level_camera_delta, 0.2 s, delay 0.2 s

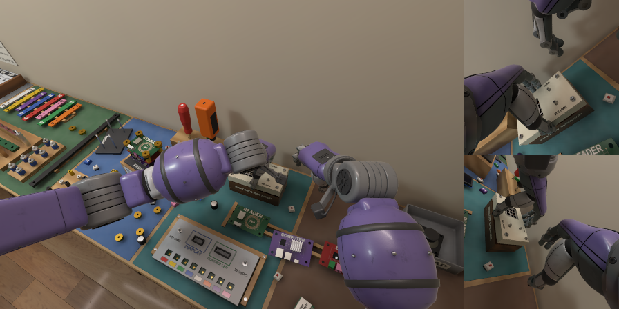R 154 514 394, 15 94 31, -44 -22 87, 68, tips 15 5 124, 24 88 126, 6 88 126, -10 40 66. L 35 555 439, -12 99 8, -46 2 -89, 75, tips 14 -3 125, 21 -93 126, 3 -92 125, -13 -91 121. Base. Camera 630, -5 74 68, 100 7 0

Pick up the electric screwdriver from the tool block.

R500500500500500500501t500499500i500500500m500500500r500500500 L500504500500500500485t500475499i500512501m500508499r500503500 B500500500
